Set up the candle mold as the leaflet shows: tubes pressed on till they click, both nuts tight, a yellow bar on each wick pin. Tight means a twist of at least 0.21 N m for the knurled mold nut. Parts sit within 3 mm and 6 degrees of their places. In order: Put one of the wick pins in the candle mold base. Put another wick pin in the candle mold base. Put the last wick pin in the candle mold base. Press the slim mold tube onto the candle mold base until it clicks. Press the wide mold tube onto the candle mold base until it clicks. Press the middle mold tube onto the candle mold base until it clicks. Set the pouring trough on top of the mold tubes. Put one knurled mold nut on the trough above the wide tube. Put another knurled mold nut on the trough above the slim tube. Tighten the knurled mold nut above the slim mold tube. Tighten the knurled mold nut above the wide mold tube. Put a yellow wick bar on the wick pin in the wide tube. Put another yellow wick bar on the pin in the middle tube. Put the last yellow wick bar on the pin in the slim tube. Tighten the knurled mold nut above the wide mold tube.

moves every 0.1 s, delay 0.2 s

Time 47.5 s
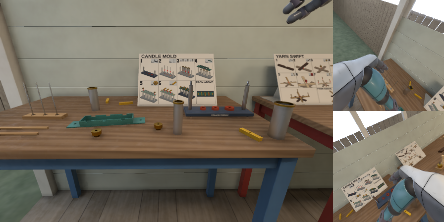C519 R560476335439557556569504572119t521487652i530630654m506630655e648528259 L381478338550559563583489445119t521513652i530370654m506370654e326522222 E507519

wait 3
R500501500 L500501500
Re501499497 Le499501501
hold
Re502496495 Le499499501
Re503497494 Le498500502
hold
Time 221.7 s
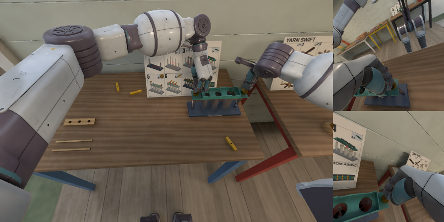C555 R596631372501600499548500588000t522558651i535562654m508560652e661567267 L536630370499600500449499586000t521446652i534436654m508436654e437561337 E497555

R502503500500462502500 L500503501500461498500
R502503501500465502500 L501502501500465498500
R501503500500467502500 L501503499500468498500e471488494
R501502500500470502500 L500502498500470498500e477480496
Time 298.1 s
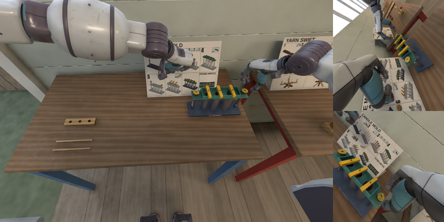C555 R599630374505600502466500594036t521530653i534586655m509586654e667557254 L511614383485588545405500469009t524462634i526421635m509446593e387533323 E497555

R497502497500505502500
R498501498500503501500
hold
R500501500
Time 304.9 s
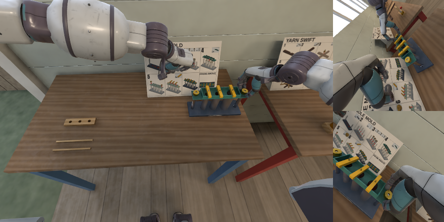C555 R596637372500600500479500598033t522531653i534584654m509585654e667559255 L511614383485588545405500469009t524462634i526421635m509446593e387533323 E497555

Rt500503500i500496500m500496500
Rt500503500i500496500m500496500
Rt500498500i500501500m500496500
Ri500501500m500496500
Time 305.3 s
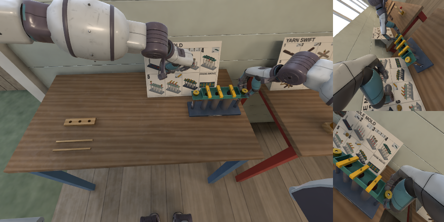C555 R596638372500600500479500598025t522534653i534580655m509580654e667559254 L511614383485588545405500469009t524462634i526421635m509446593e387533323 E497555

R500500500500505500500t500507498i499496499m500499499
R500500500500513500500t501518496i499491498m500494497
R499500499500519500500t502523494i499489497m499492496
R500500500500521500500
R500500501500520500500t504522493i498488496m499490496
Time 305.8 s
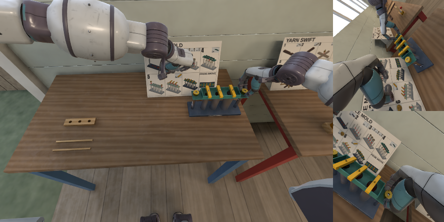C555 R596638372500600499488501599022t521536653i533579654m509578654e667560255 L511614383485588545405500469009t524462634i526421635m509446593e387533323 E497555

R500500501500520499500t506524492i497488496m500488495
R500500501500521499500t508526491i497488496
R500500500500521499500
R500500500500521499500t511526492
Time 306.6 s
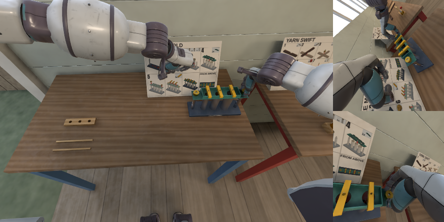C555 R596638372499600500544500590018t513539652i534576654m509578654e662570263 L511614383485588545405500469009t524462634i526421635m509446593e387532323 E497555

hold
Rt514524492i497488496
Rt507512497i498494498m500496498
Rt499500500i499500500m501500500
Rt500499500m500501500
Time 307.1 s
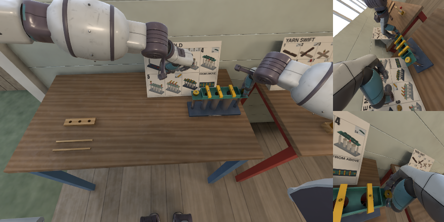C555 R596638372500600500553500585017t515539652i535577654m509575653e661572265 L511614383485588545405500469009t524462634i526421635m509446593e387533323 E497555

Ri500501500
Rt501499500m500501500
Rt501499500i500502500m500502500
Rt502495500i500505500m500506500
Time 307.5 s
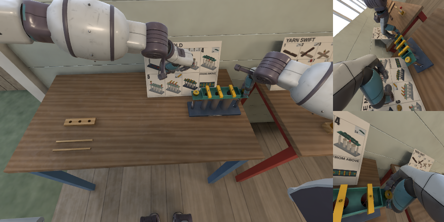C555 R596638372500600500553500585021t513536652i534579654m509577653e661572265 L511614383485588545405500469009t524462634i526421635m509446593e387533323 E497555

Rt506493501i500507500m500509501
Rt507494501i500505500m500507501
Rt505498501m500503501
hold
Rt502501500
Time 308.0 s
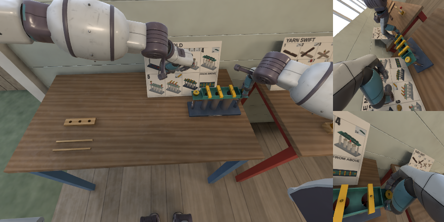C555 R596638372500600500553500585035t518530653i534585654m509586654e661572265 L511614383485588545405500469009t524462634i526421635m509446593e387533323 E497555

hold
Rt501500500i499500500
hold
R500492500
R500479500
R502470502500496499500
R505469504499491497500
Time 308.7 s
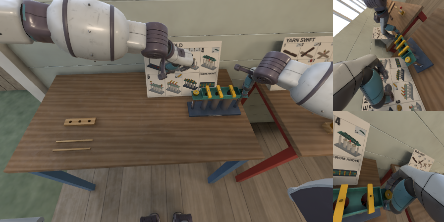C555 R596637372500600500553500585035t521530653i533586654m509586654e661572265 L511614383485588545405500469009t524462634i526421635m509446593e387533323 E497555

R507474506498486495500e505483498
R509480507498483494500
R510485508498482494500
R510486508498482494500
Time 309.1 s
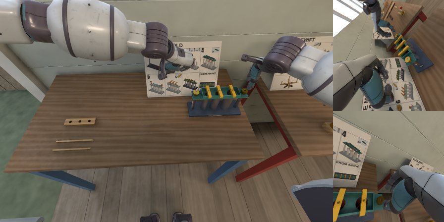C555 R598624373505600499542499591035t521530653i533586654m509586654e663566264 L511614383485588545405500469009t524462634i526421635m509446593e387533323 E497555

R510485507498482495500
R509486507499482495500
R509486507500482494500
R510486507501482494500
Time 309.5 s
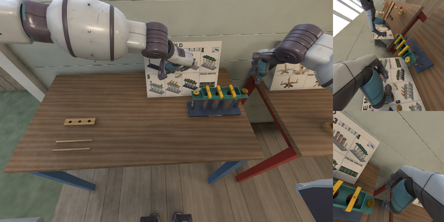C555 R603618376515599498516500599035t521530653i533586654m509586654e664561262 L511614383485588545405500469009t524462634i526421635m509446593e387533323 E497555

R510486507501482494500
R510486506501482494500
R510486506501482494500
R510486506501482495500
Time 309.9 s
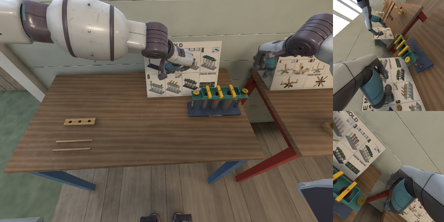C555 R607612380523597503492499600035t521530653i533586654m509586654e666557259 L511614383485588545405500469009t524462634i526421635m509446593e387533323 E497555

R510486507502482495500
R511486506502482495500
R511487506503482495500
R510486506503482495500
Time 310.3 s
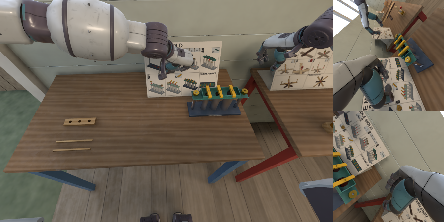C555 R611605383530594513462499592035t521530653i533586654m509586654e667553256 L511614383485588545405500469009t524462634i526421635m509446593e387533323 E497555

R510486506503482495500
R511486506504483495500
R509489505503486496500
R507492504502489497500
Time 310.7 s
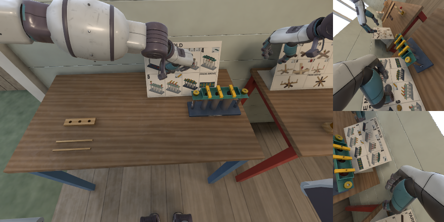C555 R616599386532591526438500578035t521530653i533586654m509586654e668550253 L511614383485588545405500469009t524462634i526421635m509446593e387533323 E497555

R504495502501493498500
R502498501
hold
hold
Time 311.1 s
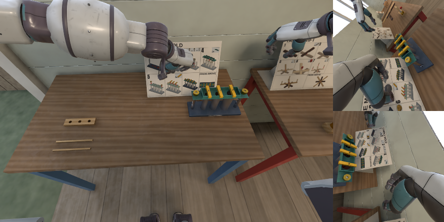C555 R619595388532588535426500567035t521530653i533586654m509586654e669549251 L511614383485588545405500469009t524462634i526421635m509446593e387533323 E497555

hold
hold
hold
R500501499
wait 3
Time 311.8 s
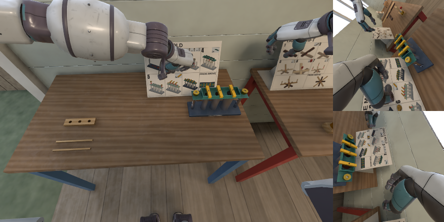C555 R619595388532588535425501567035t521530653i533586654m509586654e669549251 L511614383485588545405500469009t524462634i526421635m509446593e387533323 E497555

hold
hold
hold
hold
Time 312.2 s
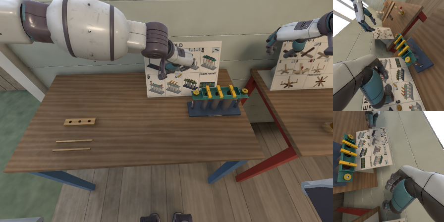C555 R619595388532588535425501567035t521530653i533586654m509586654e669549251 L511614383485588545405500469009t524462634i526421635m509446593e387533323 E497555

hold
hold
hold
hold
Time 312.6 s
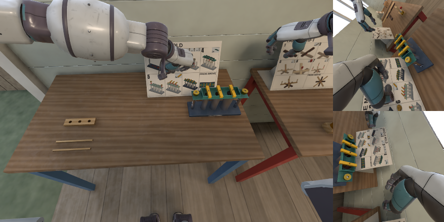C555 R619595388532588535425501567035t521530653i533586654m509586654e669549251 L511614383485588545405500469009t524462634i526421635m509446593e387533323 E497555

done
